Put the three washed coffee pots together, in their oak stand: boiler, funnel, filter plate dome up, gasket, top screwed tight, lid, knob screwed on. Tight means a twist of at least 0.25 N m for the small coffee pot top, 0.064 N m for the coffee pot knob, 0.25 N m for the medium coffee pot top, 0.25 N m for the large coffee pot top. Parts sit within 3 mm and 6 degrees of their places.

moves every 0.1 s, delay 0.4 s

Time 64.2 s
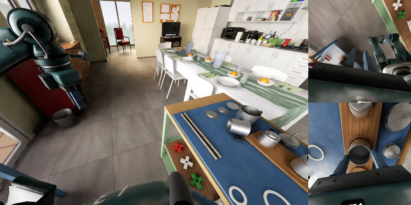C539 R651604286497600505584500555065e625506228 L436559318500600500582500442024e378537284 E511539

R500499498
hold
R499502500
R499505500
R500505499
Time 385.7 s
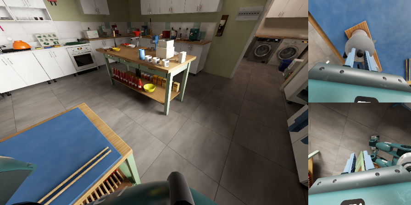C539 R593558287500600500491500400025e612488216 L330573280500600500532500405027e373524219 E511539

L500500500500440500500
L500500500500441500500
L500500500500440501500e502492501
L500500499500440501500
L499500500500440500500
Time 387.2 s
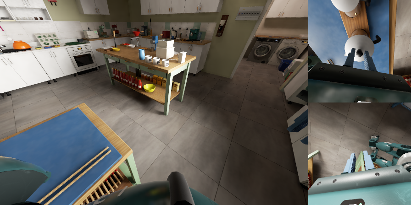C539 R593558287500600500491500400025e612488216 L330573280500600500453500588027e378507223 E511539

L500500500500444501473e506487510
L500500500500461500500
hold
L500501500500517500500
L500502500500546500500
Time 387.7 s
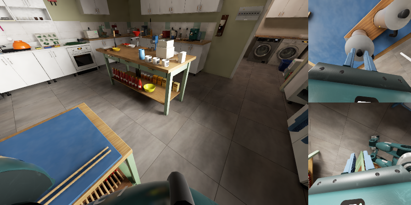C539 R593558287500600500491500400025e612488216 L330572280500600500400500498027e382499229 E511539

L500503500500559499500
L500503500500561499500e492518487
L501504500500561499500
L501504501500561499500
L501504501500562499500
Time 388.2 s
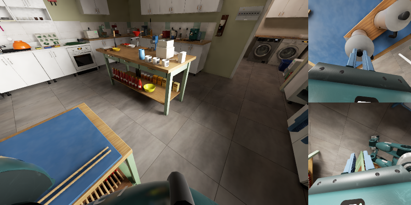C539 R593558287500600500491500400025e612488216 L330573280499600500401499516018e382499229 E511539

L501504501500562499500e494517492
L501503500500561499500e494518492
L501503500500561499500
L501503500500561499500
L501503500500562499500
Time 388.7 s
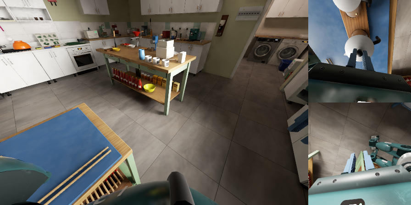C539 R593558287500600500491500400025e612488216 L330573280499600500471499596018e378507223 E511539

L501503500500562499500
L500503500500561499500e495514498
L500503501499561499500
L500503501500562499500
L500503500500561499500
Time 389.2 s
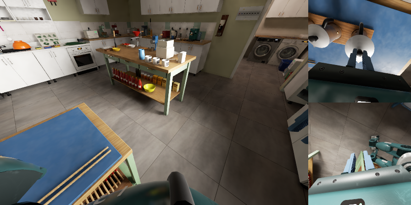C539 R593558287500600500491500400025e612488216 L330573280500600501573500568018e376514220 E511539

L500503500500561500500e497512497
L500503500500561500500
L500503501500561499500
L500503501500562499500
L500503501500561499500e498511499
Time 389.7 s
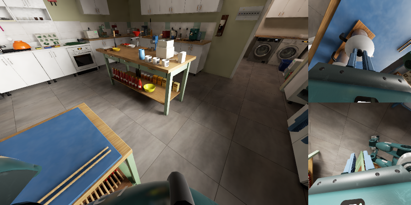C539 R593558287500600500491500400025e612488216 L330573280500600500594500465018e374519219 E511539

L500503500500562499500
L500503501500561499500
L500503501500561499500
L500503501500557500500
L500503501500537500500
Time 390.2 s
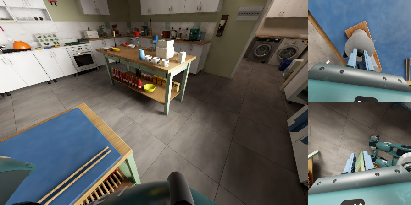C539 R593558287500600500491500400025e612488216 L330573280500600500499500400018e373525219 E511539

L500503501500515500500
hold
hold
L500501500
hold
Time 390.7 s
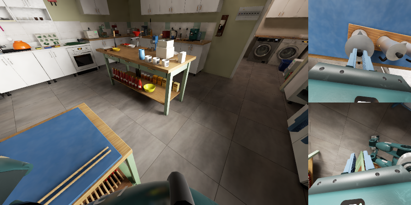C539 R593558287500600500491500400025e612488216 L330573280500600500430500429018e373526218 E511539

hold
hold
L500500500
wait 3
L500500500500496500510
L500501500500476500509
L500503501500455500500
L499502501499445500500
L499500500500442500500e501497500
L500500500500442500500
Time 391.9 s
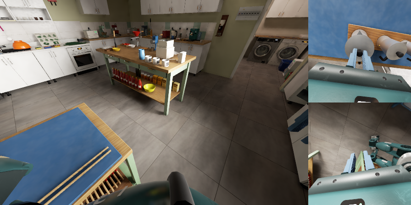C539 R593558287500600500491500400025e612488216 L330573279500600500433500425023e373526218 E511539

L500500500500442500500
L500499500500443501500
L500499500500443501500
L500500500500442500500e502493501
L500500500500442500500
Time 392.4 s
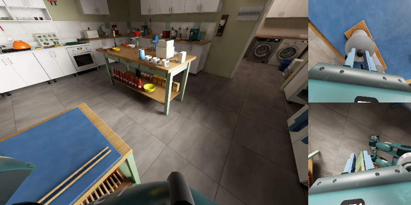C539 R593558287500600500491500400025e612488216 L330573280501600500529500404027e373522219 E511539

L500500500500442500500
L500499500500442500500e502491502
L500499499499442500500
L500500499499442501500
L500500500500443501500
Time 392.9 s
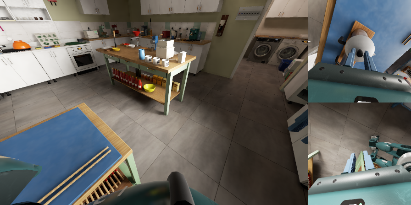C539 R593558287500600500491500400025e612488216 L330573280500600501595500468027e375519219 E511539

L500500500500442501500e503491503
L500500500500442500500
L500500500500443500500
L500499499500442500500
L500499500500445501474
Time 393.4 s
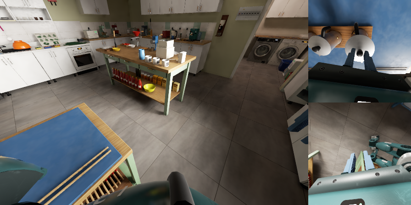C539 R593558287500600500491500400025e612488216 L330573280500600500567500574027e377512221 E511539

L500500500499462500500e502494504
hold
L500502500500518500500
L500503500500546500500
L500504501500558499500
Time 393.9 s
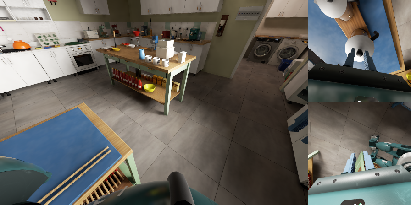C539 R593558287500600500491500400025e612488216 L330573280500600501479499598025e379506224 E511539

L500505501500560499500
L500505501501559499500
L500505501500560499500e495516494
L500505501500560499500e495516495
L501505501500559499500e496514496
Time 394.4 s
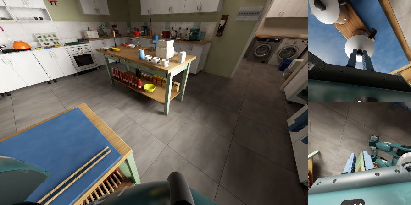C539 R593558287500600500491500400025e612488216 L330573280500600500517500598018e377509222 E511539

L501505501500559499500
L501505501500560499500
L501505501500560499500
L501505501500559499500
L501505501500560499500e497511499
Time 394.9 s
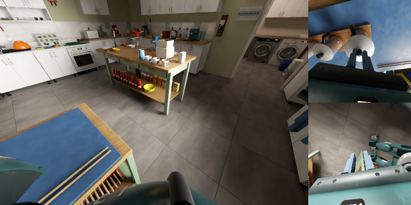C539 R593558287500600500491500400025e612488216 L330573280500600501595500532018e375516220 E511539

L501505501500560499500e496514499
L500505501500560499500
L500505501500560499500
L500504500499560500500
L500504500499560500500
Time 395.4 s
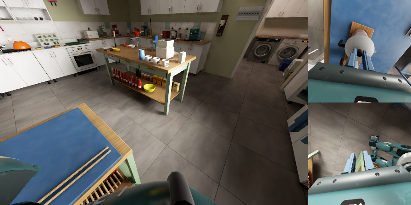C539 R593558287500600500491500400025e612488216 L330573280500600501574501432018e374520219 E511539

L500504500500560499500e498508500
L500504500500555499500e498511499
L500504501500536500500
L500504501499515500500
hold
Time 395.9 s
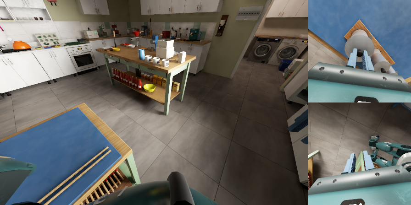C539 R593558287500600500491500400025e612488216 L330573280500600500466500406018e373525218 E511539

hold
L500502501
L501500502
hold
L501500501500501500513
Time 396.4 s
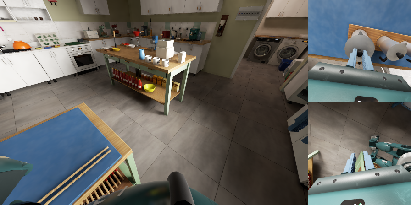C539 R593558287500600500491500400025e612488216 L330573280500600500431500428018e372526218 E511539

hold
hold
hold
L500499500
L500493500
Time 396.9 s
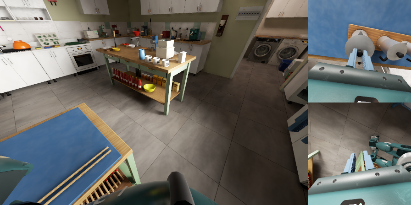C539 R593558287500600500491500400025e612488216 L331573280500600500430500429023e373526219 E511539

L501486500
L505480499500498500500
L511477496500495500500
L524479492500489500500
L537484488500483500500
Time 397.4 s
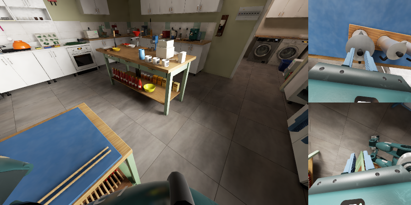C539 R593558287500600500491500400025e612488216 L331571280500600500430500429031e373526219 E511539

L549488484500478500500
L554489483500476500500
L549490485500478499500e518495473
L539492488500482499500e514497480
L524496492500488499500
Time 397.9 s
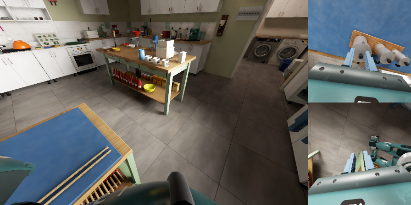C539 R593558287500600500491500400025e612488216 L346560275499600500449500414031e378521209 E511539

L514498496500494499500
L506499499500498499500
hold
hold
E502500
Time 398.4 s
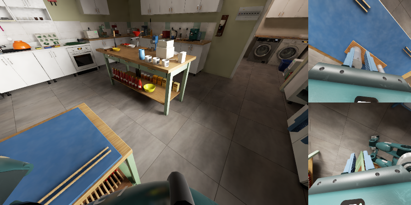C539 R593558287500600500491500400025e612488216 L363557270500600500474500404031e385519200 E511539

E516498
E543494
E578489
E610485
E633482
E644480
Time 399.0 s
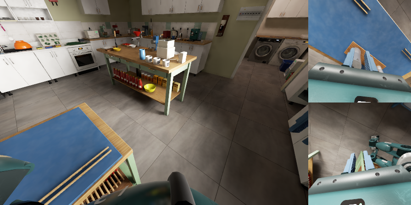C539 R594558286500600500490500401025e612488214 L364557272500600500473500404031e385519201 E512538

E642480
L500500499 E627482
E599487
E562492
hold
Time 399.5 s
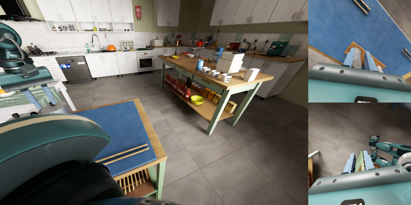C534 R610560218500600500433500426025e582490149 L417559343500600500421500439031e391521274 E548533

hold
hold
hold
hold
hold
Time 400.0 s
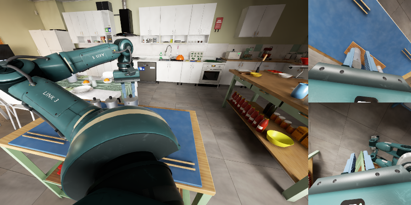C530 R596562173500600500408500460025e543492122 L471560366500600500403500476031e420522314 E572530

hold
hold
hold
hold
hold
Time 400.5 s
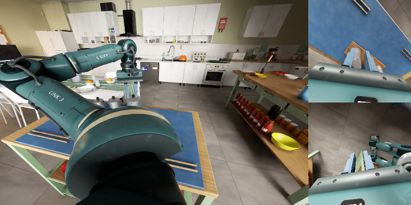C530 R595562172500600500408500461025e541492122 L473560366500600500403500478031e421522315 E573530

hold
hold
hold
hold
hold
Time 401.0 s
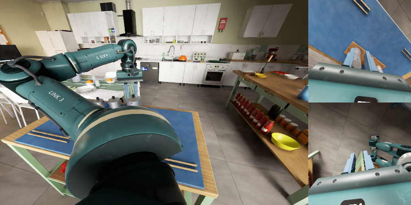C530 R595562172500600500408500461025e541492122 L473560366500600500403500478031e421522315 E573530

done
